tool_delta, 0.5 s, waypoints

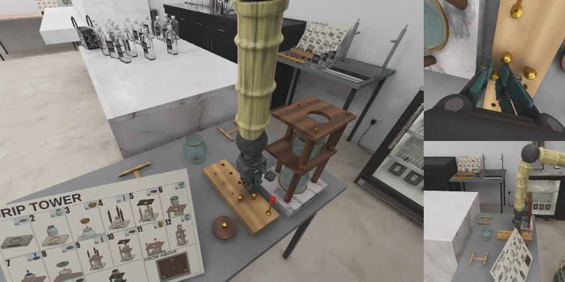R 137 566 439, 13 99 10, -89 16 -42, 17. Camera 1382, 0 64 77, 100 0 0

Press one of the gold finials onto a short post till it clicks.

R493469317500500500483
